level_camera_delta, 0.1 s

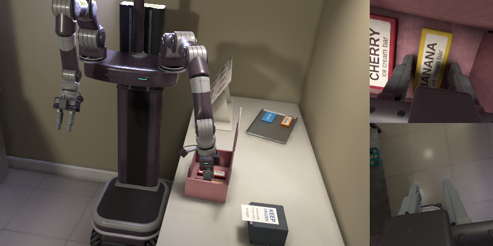R -441 763 1340, -7 87 -49, -99 0 14, 35. L 159 836 1140, 17 98 -4, -18 -1 -98, 56. Base. Camera 1667, 4 46 89, 100 -8 0

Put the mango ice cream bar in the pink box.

R500500500500500500500 L497463500500500500500 B500500500
